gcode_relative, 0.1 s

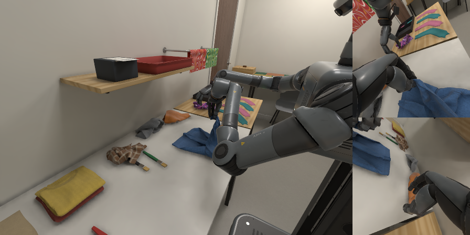R 617 -344 920, 10 -1 -100, 61 79 5, 40, tips 17 19 123, 26 75 124, 6 76 125, -15 75 121. L 467 -142 939, -1 1 -100, -47 88 1, 0, tips 13 -36 124, 24 -49 125, 6 -53 126, -13 -47 121. Base. Camera 232 672 1317, 47 -77 -43, -85 -53 2

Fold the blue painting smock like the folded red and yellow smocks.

T1 G91 G1 X0.0 Y-4.9 Z-0.3 A0.0 B0.4 C0.9 S39.9
T2 G91 G1 X-1.8 Y-11.9 Z-11.1 A-0.2 B0.1 C-0.6 S0.0
